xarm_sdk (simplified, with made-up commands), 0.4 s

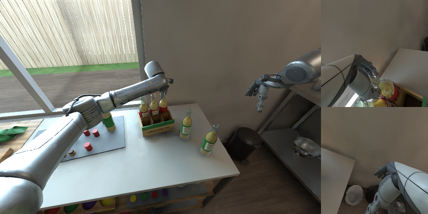R 606 -434 1132, 0 1 -100, 98 -20 -1, 104, tips 9 -10 133, 25 112 135, 7 113 135, -11 113 131. L 796 -10 1033, 0 0 -100, -96 26 0, 36, tips 14 -24 134, 26 -77 135, 7 -77 136, -11 -43 70. Base. Camera 141 -2 1486, 76 1 -65, 1 -100 0
right.set_servo_cartesian([606.3, -433.6, 1131.9, -179.7, -0.3, 78.2])
right.set_gripper_position(850)
right.move_thumb(8.8, -10.0, 133.1)
right.move_index(24.9, 112.3, 134.9)
right.move_middle(6.5, 112.7, 135.3)
right.move_ring(-11.4, 113.1, 131.3)
left.set_servo_cartesian([796.1, -9.9, 1032.7, -179.9, -0.2, -105.3])
left.set_gripper_position(296)
left.move_thumb(14.3, -24.5, 133.8)
left.move_index(25.8, -76.7, 135.5)
left.move_middle(6.7, -77.0, 135.6)
left.move_ring(-10.8, -43.4, 70.0)
base.move(0.0, 0.0, 0.0)

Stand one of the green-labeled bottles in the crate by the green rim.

right.set_servo_cartesian([606.2, -433.7, 1132.0, -179.7, -0.2, 78.2])
right.move_thumb(8.8, -9.9, 133.1)
right.move_ring(-11.4, 113.0, 131.4)
left.set_servo_cartesian([795.9, -10.3, 1041.4, -179.9, -0.2, -105.3])
left.set_gripper_position(322)
left.move_thumb(13.3, -21.7, 133.8)
left.move_index(25.7, -79.8, 135.1)
left.move_middle(6.7, -79.5, 135.5)
left.move_ring(-10.8, -43.5, 70.6)
base.move(0.1, -0.2, 0.0)
